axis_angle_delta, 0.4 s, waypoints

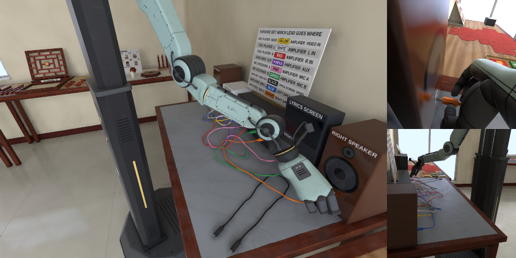R 272 -654 830, 41 -20 -89, -46 -89 -1, 9, tips 22 36 129, 23 77 130, 8 52 89, -13 49 79. Base. Camera -224 -792 1310, 45 75 -49, 84 -54 -6

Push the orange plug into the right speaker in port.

position: -1.6 0.5 -0.2; rotation: -0.29 0.05 0.95 2.3; gripper: 0.9; thumb: 0.0 0.0 0.0; index: 0.0 0.0 0.0; middle: 0.0 0.0 0.0; ring: 0.0 0.0 0.0
base: 0.0 0.0 0.0
